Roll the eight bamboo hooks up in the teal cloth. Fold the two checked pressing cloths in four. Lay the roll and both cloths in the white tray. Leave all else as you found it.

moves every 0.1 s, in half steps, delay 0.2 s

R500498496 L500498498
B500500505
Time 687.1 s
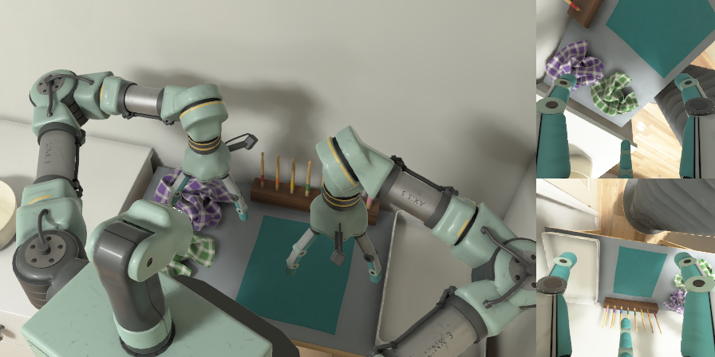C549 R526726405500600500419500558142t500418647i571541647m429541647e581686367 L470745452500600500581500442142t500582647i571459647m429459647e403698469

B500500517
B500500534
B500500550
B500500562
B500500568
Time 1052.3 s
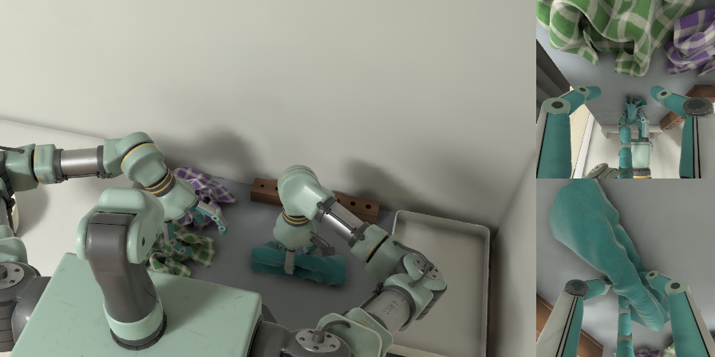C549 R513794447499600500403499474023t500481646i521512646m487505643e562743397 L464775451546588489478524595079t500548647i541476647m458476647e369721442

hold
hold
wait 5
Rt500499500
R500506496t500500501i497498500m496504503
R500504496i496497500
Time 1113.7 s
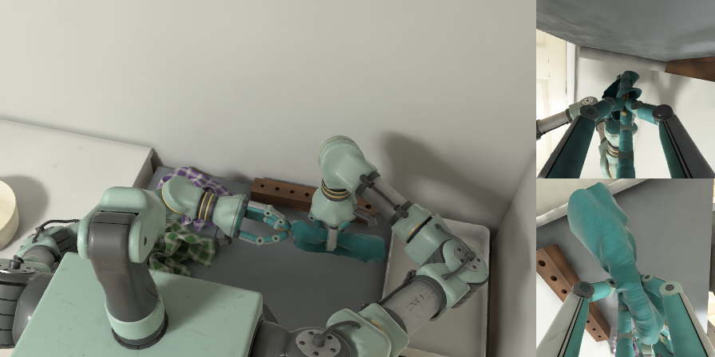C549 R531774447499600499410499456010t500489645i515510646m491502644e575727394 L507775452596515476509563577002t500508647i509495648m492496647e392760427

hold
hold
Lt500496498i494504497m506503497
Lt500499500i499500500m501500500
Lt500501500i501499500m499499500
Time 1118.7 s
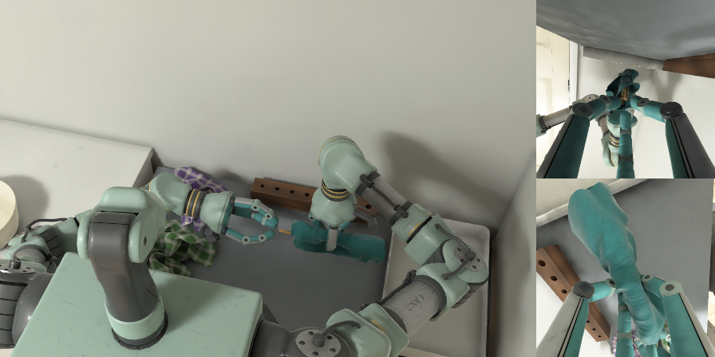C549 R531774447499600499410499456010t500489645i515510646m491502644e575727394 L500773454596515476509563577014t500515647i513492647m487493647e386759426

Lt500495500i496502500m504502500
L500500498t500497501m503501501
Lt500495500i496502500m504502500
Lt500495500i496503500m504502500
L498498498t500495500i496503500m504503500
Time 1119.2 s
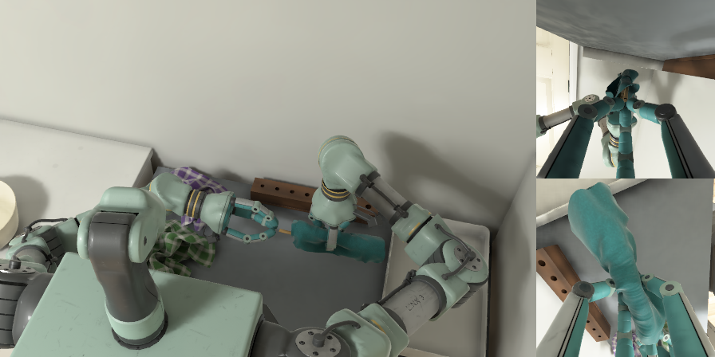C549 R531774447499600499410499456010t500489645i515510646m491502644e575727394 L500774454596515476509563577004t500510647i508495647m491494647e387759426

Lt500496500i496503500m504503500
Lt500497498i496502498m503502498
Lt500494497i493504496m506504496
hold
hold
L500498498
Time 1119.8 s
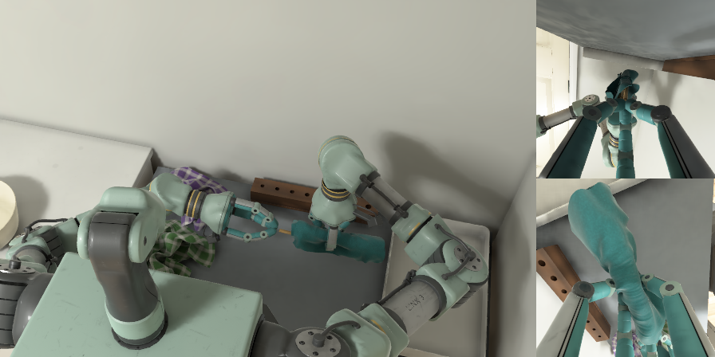C549 R531774447499600499410499456010t500489645i515510646m491502644e575727394 L500774454596515476509563577000t500507647i506496647m493496647e387759426

hold
L502498498
L504498496
L508498496m506503497
L510500496
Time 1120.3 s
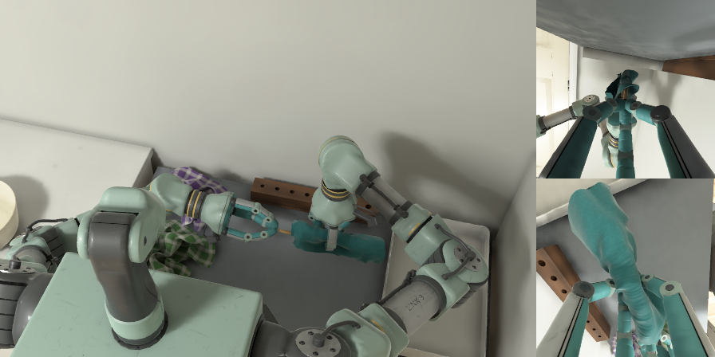C549 R531774447499600499410499456010t500489645i515510646m491502644e575727394 L501774454596515476509563577000t500507647i506496647m493496647e387759426

L510500496
L512500495
L512500495
L514500493t500493496i491505495m509505495
L514502495t500492496i490506494m510506495
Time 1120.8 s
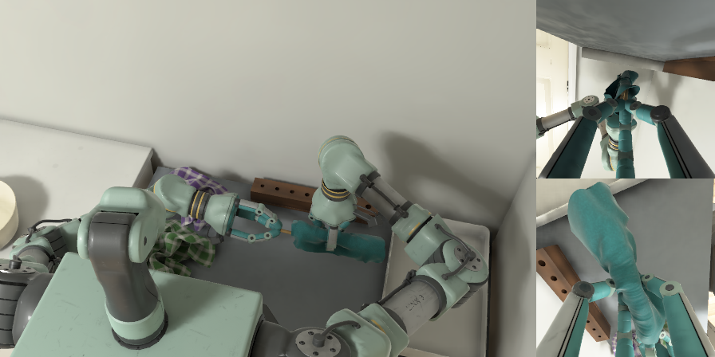C549 R531774447499600499410499456010t500489645i515510646m491502644e575727394 L503775453596515476509563577000t500507647i506496647m493496647e389759427

L514502495t500491496i490507494
L512502495m510506494
L512500495
L512500495
L514500495t500492496i491506494m508505495
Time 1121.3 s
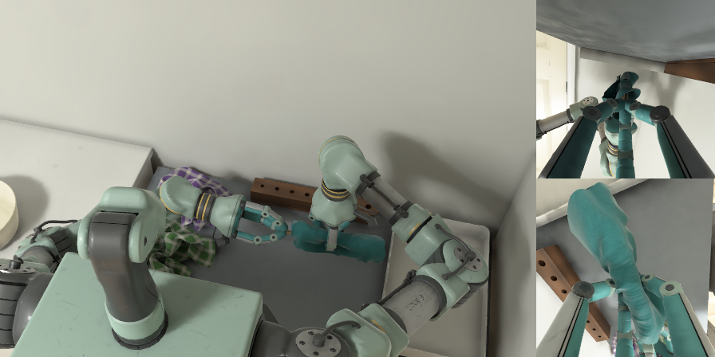C549 R531774447499600499410499456010t500489645i515510646m491502644e575727394 L506775453596515476509563577000t500506647i506496647m494496647e391760427

L514500495i491506495
L514500495
L512500495
L512500495
L512500495
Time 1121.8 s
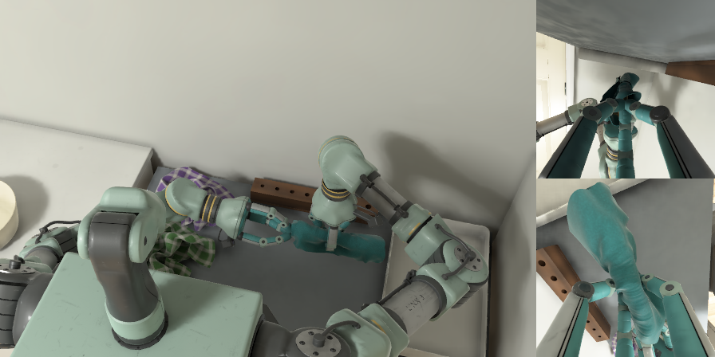C549 R531774447499600499410499456010t500489645i515510646m491502644e575727394 L509776452596515476509563577000t500506647i506496648m494496647e394760427

L510500494
hold
hold
hold
hold
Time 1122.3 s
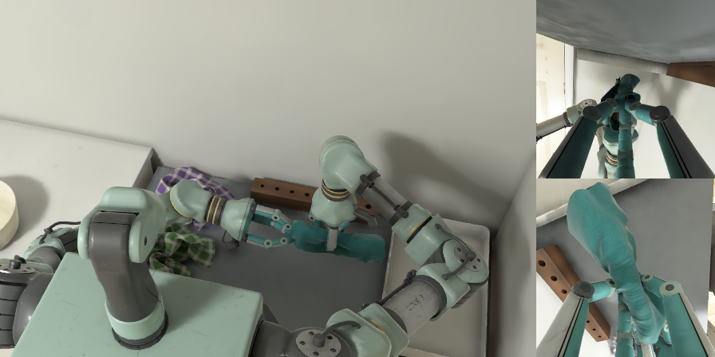C549 R531774447499600499410499456010t500489645i515510646m491502644e575727394 L511777451596515476509563577000t500506647i506496648m494496647e396761427

hold
hold
hold
hold
hold
hold
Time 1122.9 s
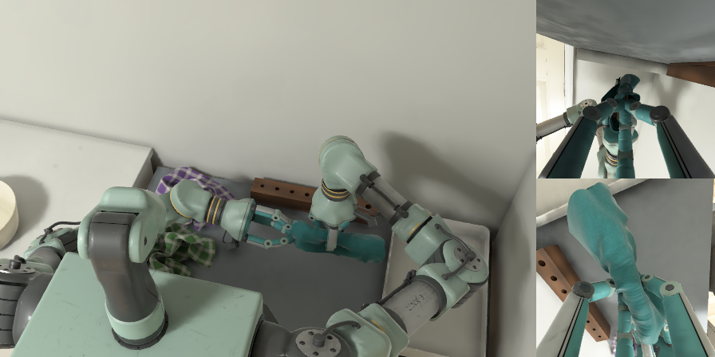C549 R531774447499600499410499456010t500489645i515510646m491502644e575727394 L511777451596515476509563577000t500506647i506496648m494496647e396761427

hold
hold
hold
hold
hold
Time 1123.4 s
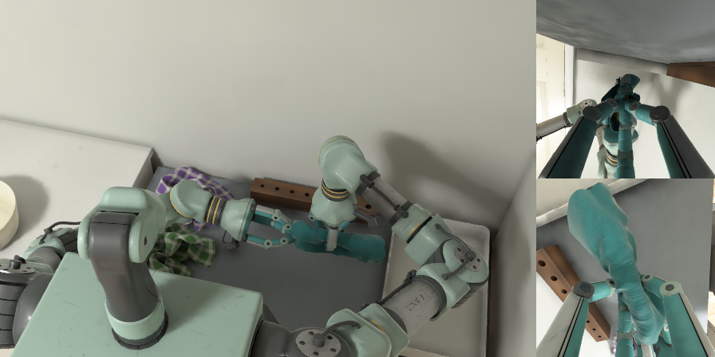C549 R531774447499600499410499456010t500489645i515510646m491502644e575727394 L511777451596515476509563577000t500506647i506496648m494496647e396761427

Li490506494m509506495
Li489507493m510506494
hold
hold
hold
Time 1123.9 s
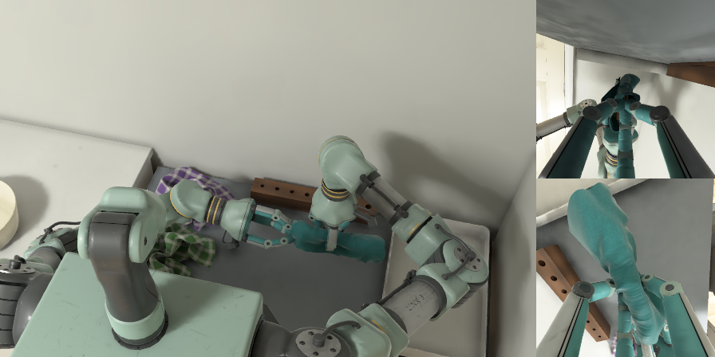C549 R531774447499600499410499456010t500489645i515510646m491502644e575727394 L511777451596515476509563577000t500506647i506496647m494496647e396761427

Li490507494
hold
hold
hold
hold
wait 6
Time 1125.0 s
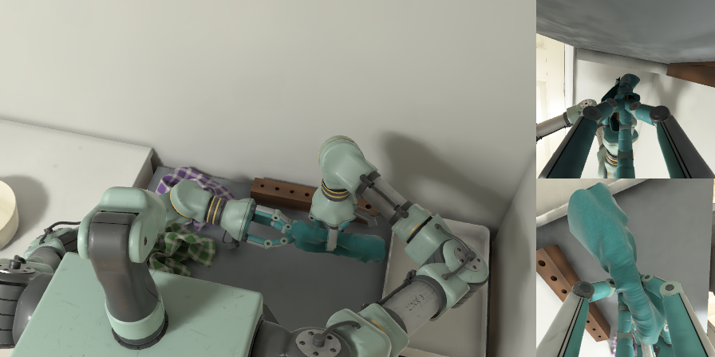C549 R531774447499600499410499456010t500489645i515510646m491502644e575727394 L511777451596515476509563577000t500506647i506496648m494496647e396761427

hold
hold
hold
hold
hold
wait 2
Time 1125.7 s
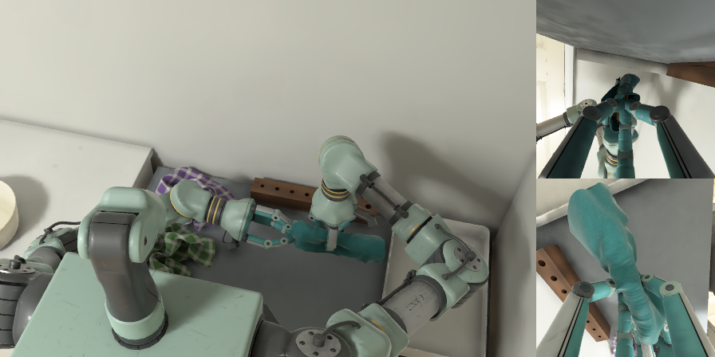C549 R531774447499600499410499456010t500489645i515510646m491502644e575727394 L511777451596515476509563577000t500506647i506496648m494496647e396761427

hold
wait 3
L494496500
L488494501
L484494501
L482492501
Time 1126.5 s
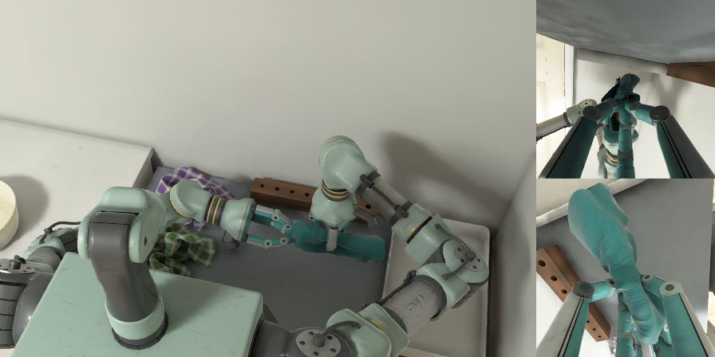C549 R531774447499600499410499456010t500489645i515510646m491502644e575727394 L510776452596515476509563577000t500506647i506496648m494496647e395761427

L480490501t500495497i493505496m506504496
L480488501t500499498i498502497m502502498
L480488503t500509499i507497499m493497499
L480486503t500503499i502499499m498499499
L478484503t500510500i508495500m492495500
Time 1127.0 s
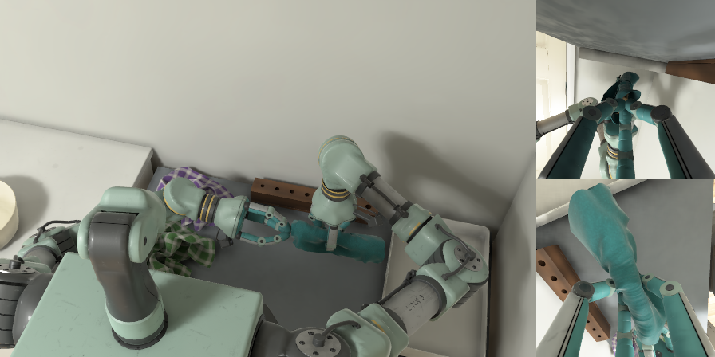C549 R531774447499600499410499456010t500489645i515510646m491502644e575727394 L506775452596515476509563577001t500509647i507496647m492496646e392760427

L478482501t500504500i504498500m496498500
L478480501t500510500i510494500m490494500
L478480501t500507500
L484484501
hold
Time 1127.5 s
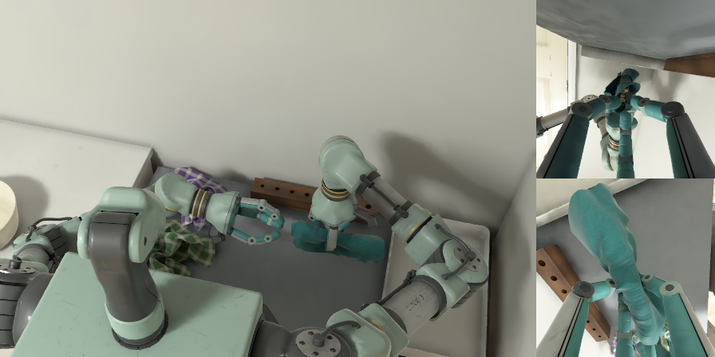C549 R531774447499600499410499456010t500489645i515510646m491502644e575727394 L502772453596515476509563577027t500522646i518489646m481489646e388758427

hold
hold
R498500508502502500500 L490488496502498508500
R497504518500504500500 L480480493503496518500
R497508524500506500500e477518515 L470474491503494526500e457456524
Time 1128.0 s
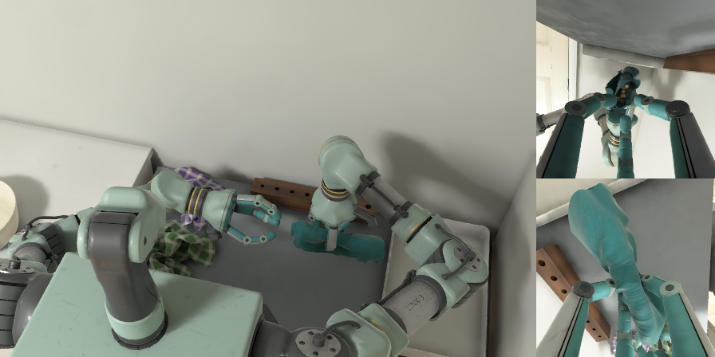C549 R531774448499600499410499456010t500489645i515510646m491502644e575727394 L501771453596516476509563577030t500523646i520488646m480488646e386757428

R497510526500508500500 L466476488503494528500e457448526
R495510524500508500500 L464478488501494528500
R495510524502510500500 L464478488503494528500
R497510522502508498500 L465482486501494530500
R497510522502508498500 L465484486503494530500
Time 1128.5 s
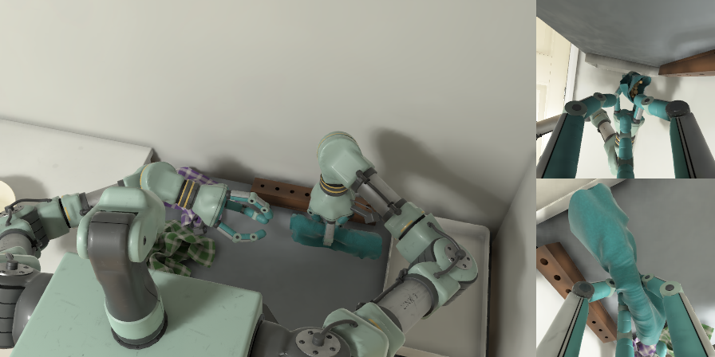C549 R531776453499600499408499461010t500489645i515510646m491502644e571730397 L494767452592534480493562578030t500523646i520488646m480488646e377747433

R497510520500508500500 L463486486501494530500
R497510520500510500500 L461486486503494528500
R497512518500508500500 L461490486501494528500
R497512516502508500500 L461492486503494530500
R499512514502508500500 L459494484502494534500
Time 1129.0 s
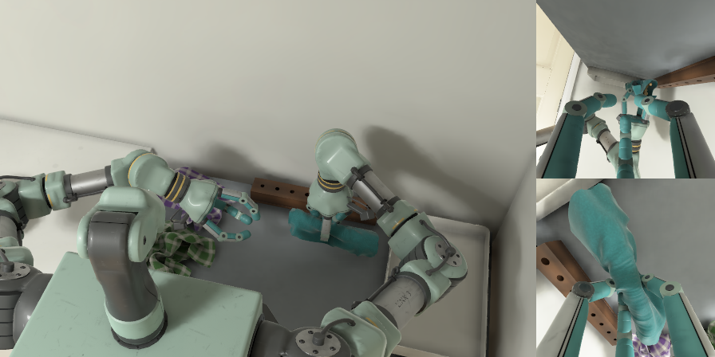C549 R530780458499600499406499467010t500489645i515510646m491502644e568732399 L486765450582555485476558578030t500523646i520488646m480488646e370735437

R497512514500508500500 L457496484502492538500
R499512512500508500500 L453500482502492540500
R499512512500508500500 L451502482502492540500
R502512510 L447506482502492542500
R500512510 L447508482502492542500
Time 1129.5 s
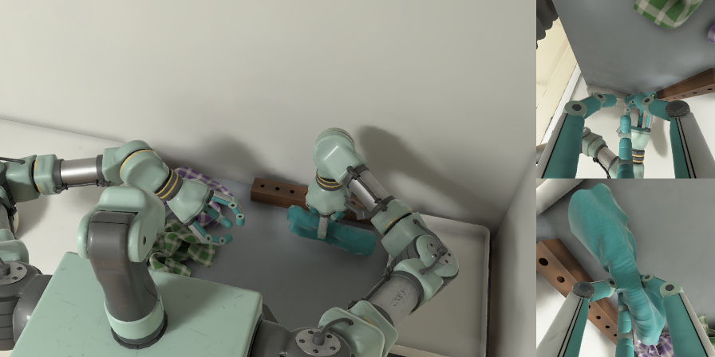C549 R530783461499600499404499472010t500489645i515510646m491502644e565733401 L477766447568573490459549577030t500523646i520488646m480488646e368724440

R500514508 L447512482502490542500
R500516508 L449514482504490542500
R502516508 L451514482504492542500
R500514506 L453514484504492542500
R500514504 L459516484502492542500
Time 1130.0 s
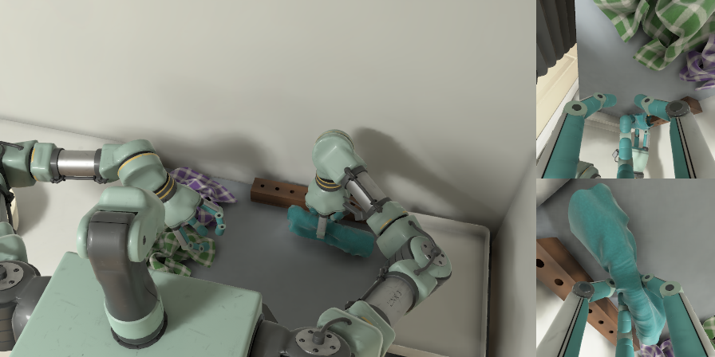C549 R530787464499600499404499473010t500489645i515510646m491502644e563735401 L464770444541591496441531575030t500523646i520488646m480488646e369716444

R500512502 L465516486502492540500
R500512500 L470518489502492534500
R500510500 L472518489503494528500
R500510500 L474520491501496522500t500496499i496503499m504502499
R500508500 L476522491501496520500t500499500i499501500m501501500
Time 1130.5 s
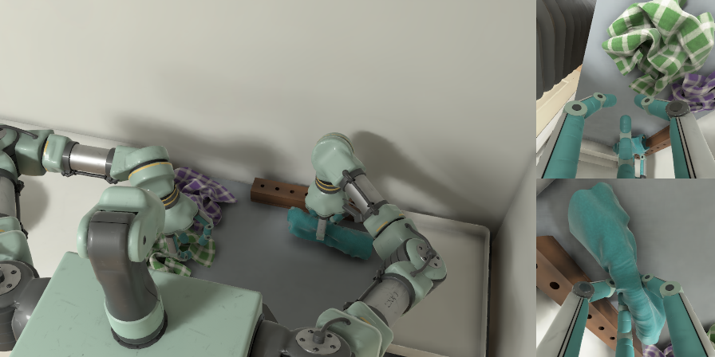C549 R530790465499600499404499473010t500489645i515510646m491502644e561737401 L457774442518598499431513571030t500523646i520488646m480488646e376710448

R500508498 L480526493501496520500t500501500
R500506498 L482528493501496520500t500501500
R500506498 L486530493501496518500m500500501
R500506498 L490528494501496518500e534500510
L494520496
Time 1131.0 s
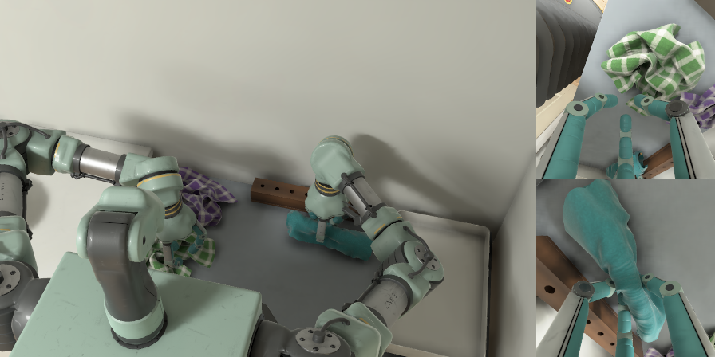C549 R530792465499600499404499473010t500489645i515510646m491503644e560738401 L452780440504600499428503569028t500522646i519489646m481489646e381710449

hold
hold
L498498498
hold
hold
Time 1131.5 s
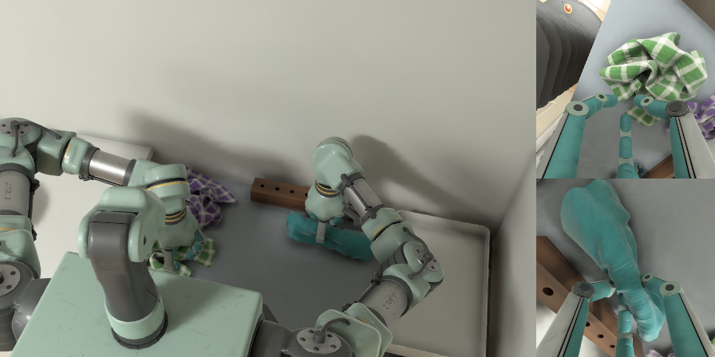C549 R530792465499600499404499473010t500489645i515510646m491502644e560739401 L452782440500600500428500569027t500522646i519489646m481489647e384710450

Rt500507496i487491493m509498495
R500496498t500501499i493495497m503501499
R500496500t500494501i500498500m495506502
Rt500492501i502500500m493507502
R500494500t500489501i505502500m490510502
R500494500t500493501i505502500m491508501
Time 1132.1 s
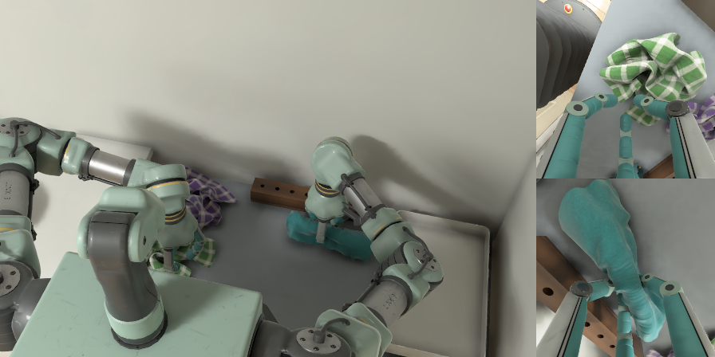C549 R530792465499600499404499473017t500484646i516510647m487506646e560739401 L452782440500600500428500569027t500522646i519489646m481489647e384710450

R500494500i503501500m495504500
Rt500497500i503502500m497502500
Rm499500500
hold
hold
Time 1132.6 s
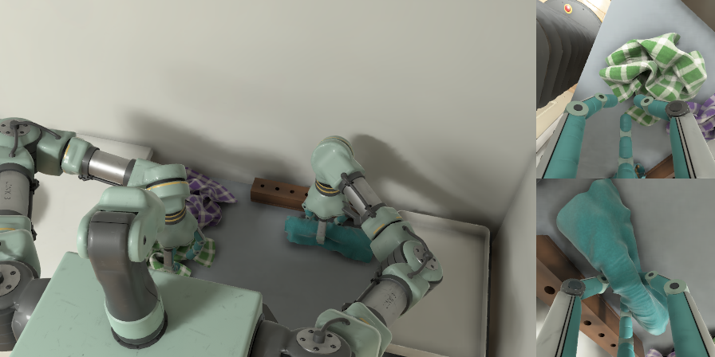C549 R530792465499600499404499473034t500475646i521513647m478513646e560739401 L452782440500600500428500569027t500522646i519489646m481489647e384710450

Rt500496500i503502500m497502500
R500496498
hold
hold
Rt500496500i504502500m496502500
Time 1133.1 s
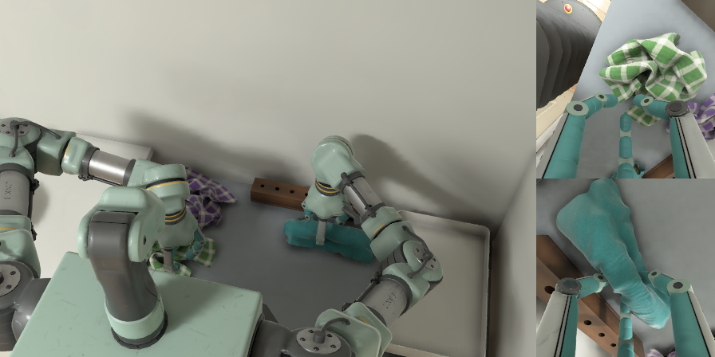C549 R530792465499600499404499473041t500471646i524515647m476514647e560738401 L452782440500600500428500569027t500522646i519489646m481489647e384710450

hold
hold
hold
Rt500496500i504502500m496502500
hold
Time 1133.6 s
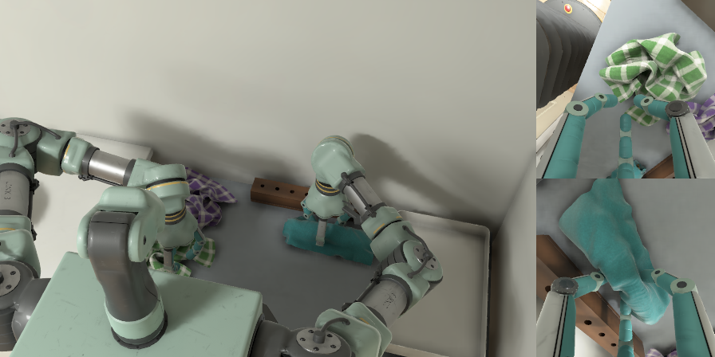C549 R530792465499600499404499473049t500467647i528516647m472516647e560738401 L452782440500600500428500569027t500522646i519489646m481489647e384710450

R498496500
hold
Rt500496500i503502500m497502500
hold
hold
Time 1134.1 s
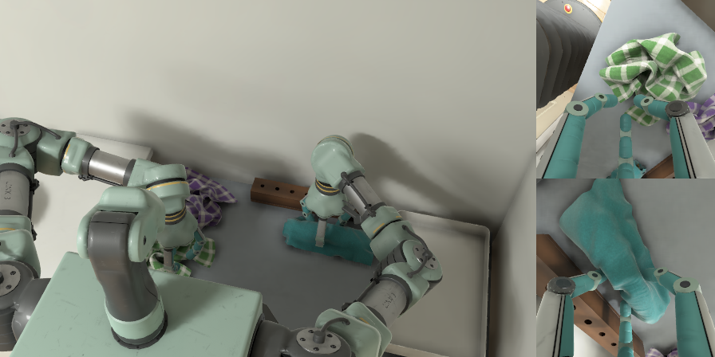C549 R530792466499600499404499473058t500463647i532519647m468518647e560738402 L452782440500600500428500569027t500522646i519489646m481489647e384710450

hold
Rt500496500i504502500m496502500
hold
hold
Rt500499500
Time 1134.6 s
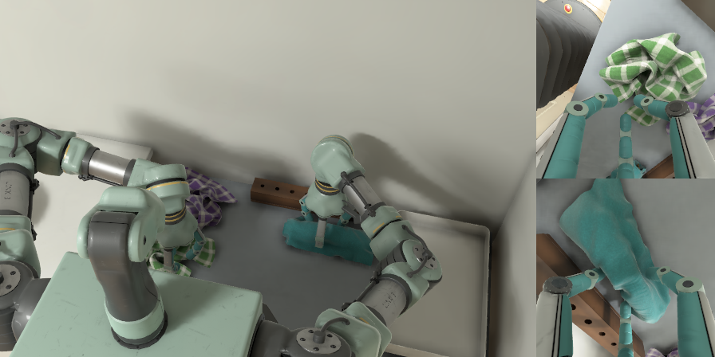C549 R530792466499600499404499473068t500458647i536521647m464521647e560738402 L452782440500600500428500569027t500522646i519489646m481489647e384710450

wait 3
R500494498
R500492498
R500484496
R500478496
R500470496
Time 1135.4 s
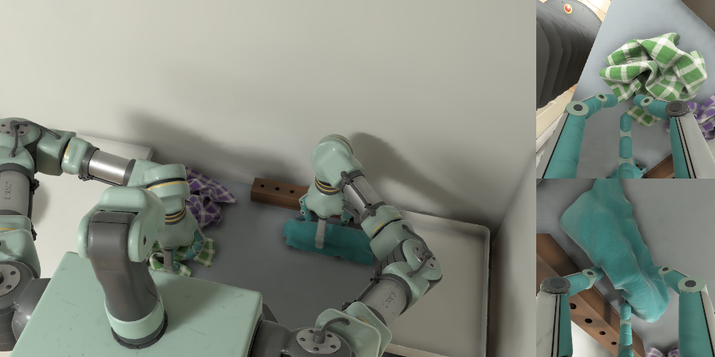C549 R530791466499600499404499473070t500457647i537522647m463521647e560738402 L452782440500600500428500569027t500522646i519489646m481489647e384710450

R500464498
R500458496
R500452496
R500446496e505474512
R498444496
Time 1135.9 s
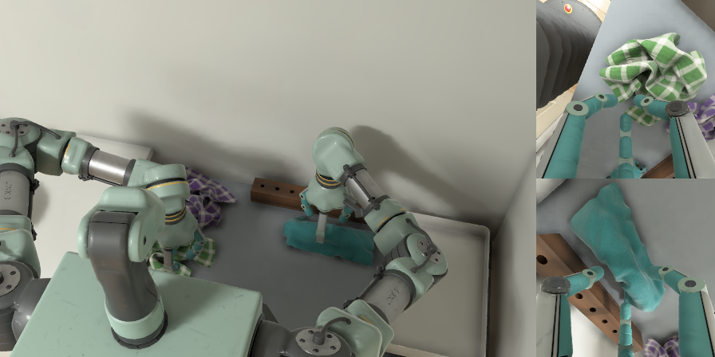C549 R531784465499600500404499473070t500457647i537522647m463521647e562734403 L452782440500600500428500569027t500522646i519489646m481489647e384710450

R498456498
R500474498
hold
hold
hold
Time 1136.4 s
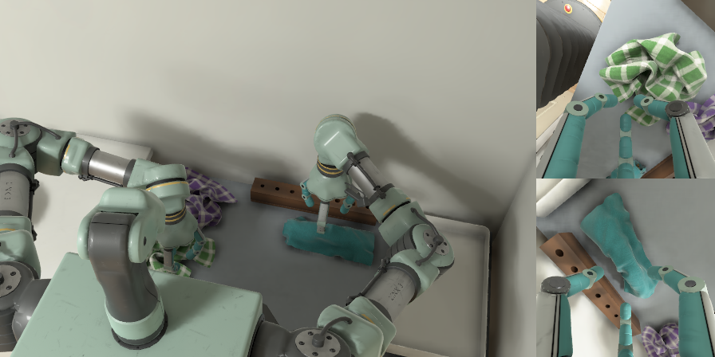C549 R530777465499600499404499473070t500457647i537522647m463521647e564730404 L452782440500600500428500569027t500522646i519489646m481489647e384710450

R486496489500512500500 L500498496500514500500
R473492483500522500500 L498500496500530500500
R463490476500532500500 L498500496500542500500
R461490476500534500500 L498500496500546500500
R461492476500534500500 L500498496500546500500
R461492476500534500500 L500500496500546500500
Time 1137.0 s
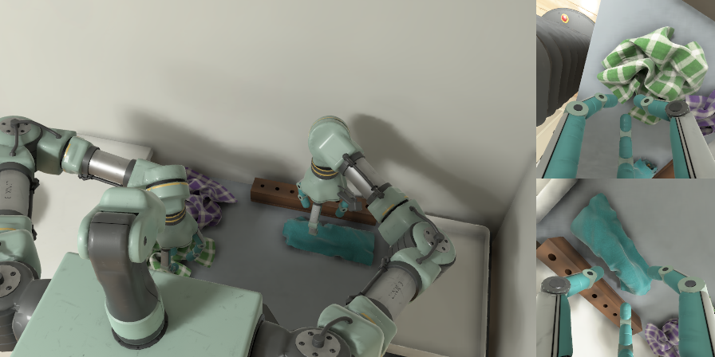C549 R525776462499600500401499490070t500457647i537522647m463521647e564728404 L452783440500600500445500583027t500522646i519489646m481489647e384708450

R463494474498534500500 L500500498502546500500
R463494474498536500500 L498502498502544500500
R463494476500536500500 L498502498500544500500
R465494476500534500500 L498502496500546500500
R465494476500534500500 L498502496500546500500
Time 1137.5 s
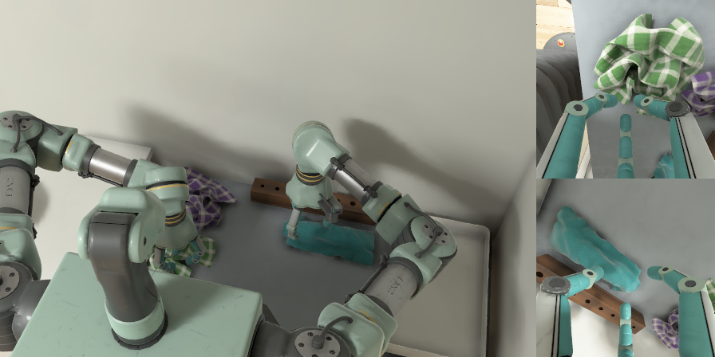C549 R517775458499600499401500515070t500457647i537522647m463521647e564725405 L452783440500600500474500597027t500522646i519489646m481489647e385706451

R467496476500534500500i499500500m501500500e490498508 L500504496500546500500e510482504
R467496476500534500500t500504499i495497499m505497499 L500504498500546500500
R469498477500532500500t500503500i497498500m503498500 L500504498500546500500
R469498477500530500500t500503500i497498500m503498500 L498504498500544500500
R469500477500530500500t500506500i492496499m508496499 L500506498500542500500
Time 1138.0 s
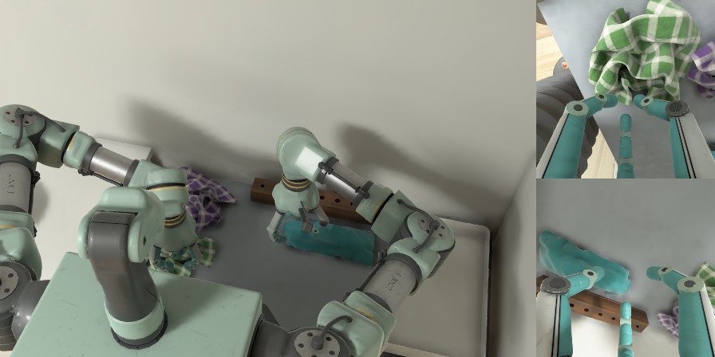C549 R511775454499600500407500536064t500459646i534520646m466520646e563724407 L452784440500600500504500600027t500522646i519489646m481489647e386703451

R469500477500530500500t500501500i499499500m501500500 L500510498500530500500
R471502477498530500500t500504499i494497499m506497499 L500516498
R471502479498530500500t500501501i501500501m499500501 L500522498500506500500
R473502479500530500500t500503500i496498500m504498500 L500526498
R473504479500530500500i500500501m500500501 L500528498
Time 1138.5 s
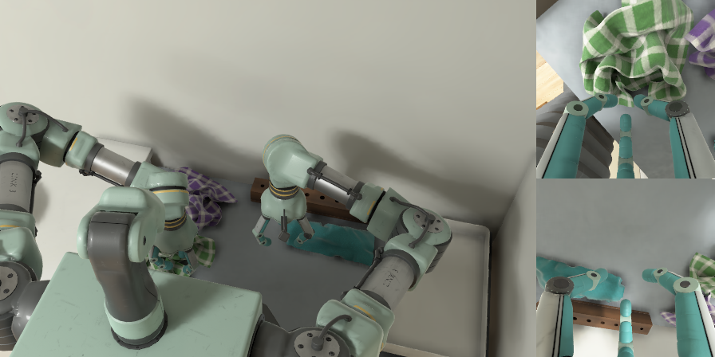C549 R505776449500600499416500555053t500464646i529517646m471517646e562722408 L452787440500600500523500597027t500522646i519489646m481489647e387703452

R473504477500530500500t500503499i496498499m504498499 L500526498
R475506477500530500500t500506499i492495498m508495498 L498522498
R475506477500530500500t500504500i498499500m502499500e488508505 L498516498
R475508479500530500500t500499501 L498512496
R477508479500528500500t500502500i496498500m504498500 L498510494
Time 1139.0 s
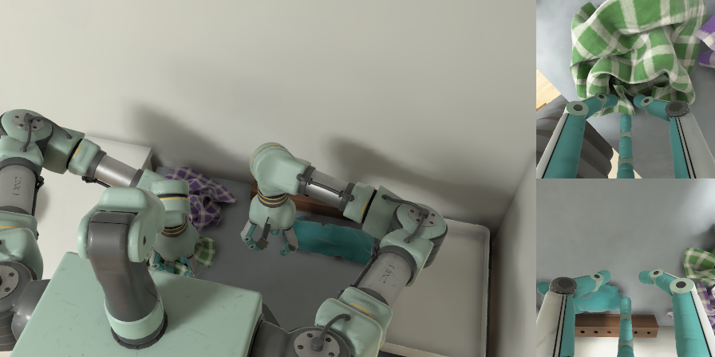C549 R499777445500600499432500573042t500470646i524514646m476514646e560721410 L451793440500600500523500597027t500522646i519489646m481489647e388707451

R485504485500522500500t500501501i501501501m499501501
R492502490t500503499i497498499m503498499
Rt500500501i503501501m497501501
hold
hold
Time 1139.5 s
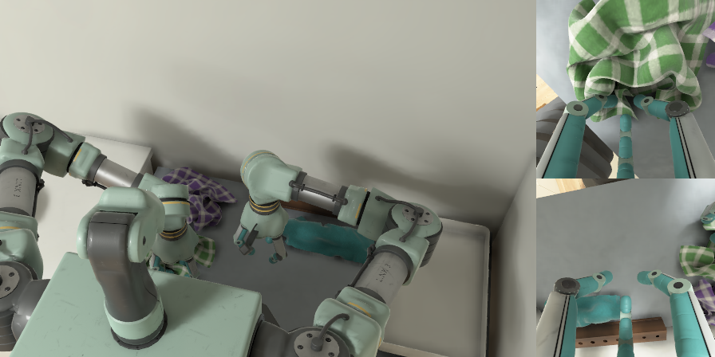C549 R497779443500600499441500581043t500470647i525514647m475514647e559722410 L451794439500600500523500597027t500522646i519489646m481489647e388708451

Ri501501500m499501500
Lt500497499i495503498m506503497
Lt500487494i483510491m518510490
Lt500479489i473515483m527516482
Lt500480489i476514482m525514482
Lt500485492i483510487m518511487
Lt500484492
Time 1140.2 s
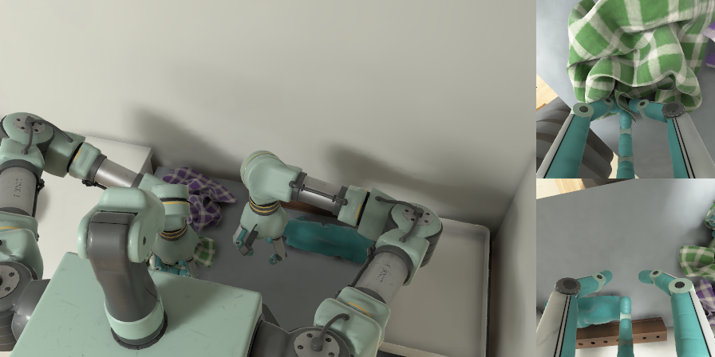C549 R497779443499600499441500581044t500470647i526515647m474515647e559722410 L451794439500600500523500597000t500511642i505497640m495497640e388708451

L500498496i483510487m519511486
Lt500483491i482511487m520512485
Lt500483490i481511486
Lm521513484
Lt500482489i480512484m521513483
L500500496
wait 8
L498490496500512500500
L496482494500524500500
